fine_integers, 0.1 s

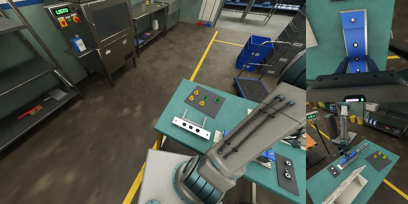R 285 -319 78, 0 1 -100, -94 33 0, 54. Base. Camera -2 163 689, 62 11 -78, 17 -98 0
28469,-31875,7839,-18140,25561,51,5382,0,0,0

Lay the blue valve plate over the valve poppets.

28471,-31877,6731,-18138,25562,33,3973,-3,-2,-4
